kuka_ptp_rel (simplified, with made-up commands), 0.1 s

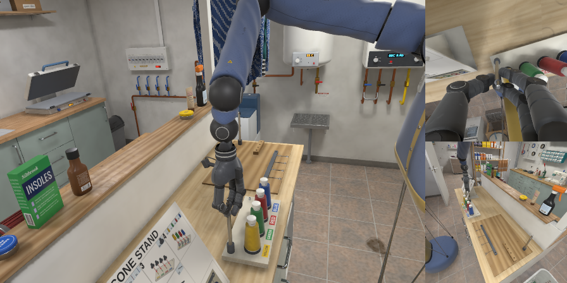R joints 107 8 -122 111 -57 6 -61, 624 84 1055, 0 0 -100, -31 -95 0, 0, tips 0 -11 176, 15 14 178, -15 3 175. Torso joints 890. Base. Camera 376 784 1600, 35 -85 -39, -94 -35 -7

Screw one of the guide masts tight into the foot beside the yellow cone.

PTP_REL {A1 -1.04, A2 0.56, A3 1.33, A4 -0.14, A5 -1.42, A6 -0.67, A7 10.50}
GRIP(0.2)
